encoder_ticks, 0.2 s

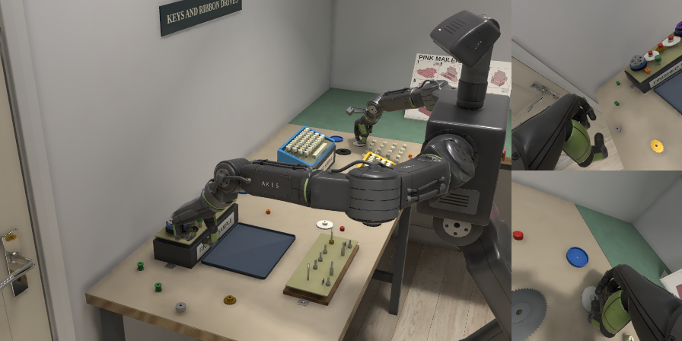R joints 62 71 -86 42 77 -36 40, 444 -750 826, 0 0 -100, 57 -82 0, 3, tips 18 33 107, 19 58 108, 6 43 68, -10 40 60, -22 40 55. L joints -49 107 42 93 89 -46 20, 523 451 1007, 0 -1 -100, -100 -1 0, 14, tips 17 -26 106, 17 -67 108, 6 -43 74, -10 -40 66, -21 -39 60. Torso joints 425. Base. Camera -41 1413 1687, 36 -84 -41, -92 -40 0
2752,2857,1066,2527,2924,1641,2502,3,18,33,107,19,58,108,6,43,68,-10,40,60,-22,40,55,1488,3266,2530,3101,3063,1527,2274,14,17,-26,106,17,-67,108,6,-43,74,-10,-40,66,-21,-39,60,425,0,0,2048

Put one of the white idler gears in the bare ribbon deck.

2758,2860,1067,2533,2920,1635,2503,0,18,36,104,20,53,106,6,43,65,-10,41,59,-21,41,54,1488,3266,2530,3101,3063,1527,2274,14,17,-26,106,17,-67,107,6,-43,74,-10,-40,66,-21,-39,60,425,0,0,2048
